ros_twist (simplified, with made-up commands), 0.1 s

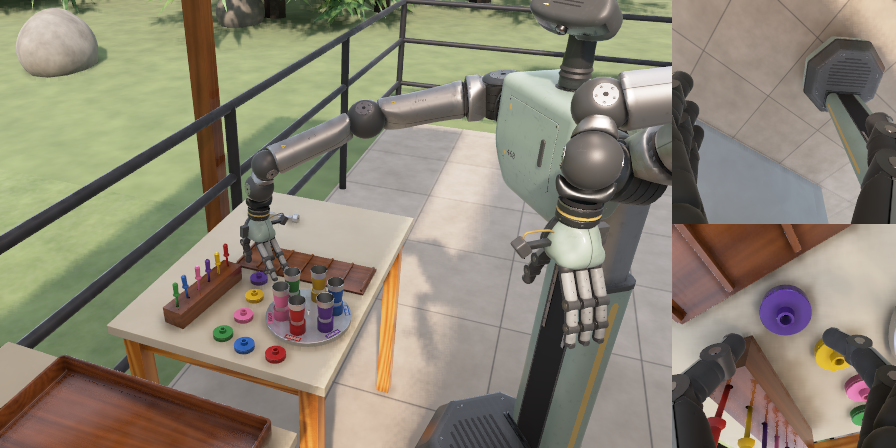R 706 -325 59, 8 5 -100, -51 86 0, 60, tips 0 -40 145, 23 103 129, 0 38 147, -23 103 129. L 336 448 437, 0 0 -100, 0 -100 0, 126, tips 0 76 145, 23 -74 147, 0 -74 147, -23 -74 147. Base. Camera 834 1042 974, -22 -84 -50, -97 24 1

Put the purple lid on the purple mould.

right_twist: {linear: {x: -0.001, y: 0.008, z: -0.081}, angular: {x: 0.00, y: 0.00, z: 0.00}}
right_gripper: {position: 0.060}
right_thumb: {thumb_x: 0.000, thumb_y: 0.000, thumb_z: 0.000}
right_index: {index_x: 0.000, index_y: 0.000, index_z: 0.000}
right_middle: {middle_x: 0.000, middle_y: 0.000, middle_z: 0.000}
right_ring: {ring_x: 0.000, ring_y: 0.000, ring_z: 0.000}
left_twist: {linear: {x: 0.000, y: 0.000, z: 0.000}, angular: {x: 0.00, y: 0.00, z: 0.00}}
left_gripper: {position: 0.126}
left_thumb: {thumb_x: 0.000, thumb_y: 0.000, thumb_z: 0.000}
left_index: {index_x: 0.000, index_y: 0.000, index_z: 0.000}
left_middle: {middle_x: 0.000, middle_y: 0.000, middle_z: 0.000}
left_ring: {ring_x: 0.000, ring_y: 0.000, ring_z: 0.000}
cmd_vel: {linear: {x: 0.000, y: 0.000}, angular: {z: 0.00}}
